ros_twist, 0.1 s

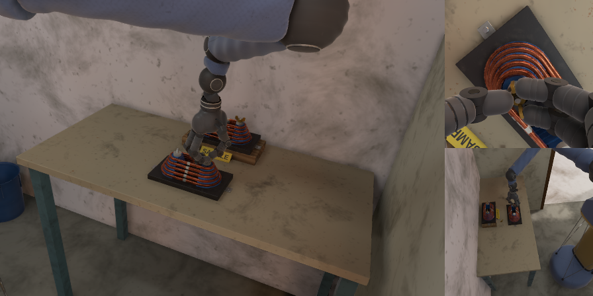R 514 -642 95, 1 0 -100, -51 86 -1, 4, tips 0 -17 159, 15 6 159, -15 14 162. Base. Camera -435 -689 702, 86 0 -51, 5 -99 9

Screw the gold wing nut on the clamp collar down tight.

twist: {linear: {x: 0.000, y: 0.000, z: 0.000}, angular: {x: 0.00, y: 0.00, z: 0.00}}
gripper: {position: 0.000}
thumb: {thumb_x: 0.000, thumb_y: 0.000, thumb_z: 0.000}
index: {index_x: 0.000, index_y: 0.000, index_z: 0.000}
middle: {middle_x: 0.000, middle_y: 0.000, middle_z: 0.000}
cmd_vel: {linear: {x: 0.000, y: 0.000}, angular: {z: 0.00}}
